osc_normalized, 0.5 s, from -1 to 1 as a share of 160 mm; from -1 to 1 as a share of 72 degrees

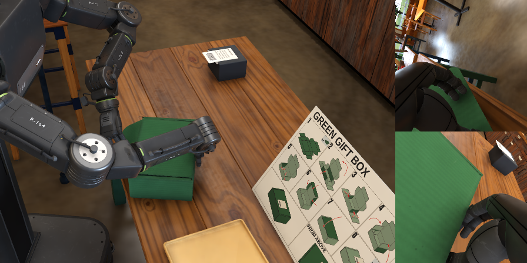R 565 -19 841, 0 0 -100, 0 100 0, 27, tips 12 20 104, 19 59 105, 5 59 105, -8 34 55, -18 33 50. L 332 -7 845, 37 0 -93, -1 100 -1, 49, tips 12 -9 105, 20 -70 105, 5 -69 104, -8 -34 56, -18 -33 50. Base. Camera 604 -988 1759, -4 76 -64, 100 7 3

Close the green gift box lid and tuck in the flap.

[-0.002, 0.003, 0.000, 0.000, 0.000, 0.000, 0.32, 0.000, 0.000, 0.000, 0.007, 0.006, -0.001, 0.000, 0.000, 0.000, 0.000, 0.000, 0.000, 0.000, 0.000, 0.000, 0.006, -0.001, -0.009, 0.006, -0.016, 0.005, -0.19, 0.000, 0.000, 0.000, 0.000, 0.007, 0.000, -0.002, -0.002, 0.008, 0.000, 0.000, 0.000, 0.000, 0.000, 0.000, 0.000, 0.000, 0.000]
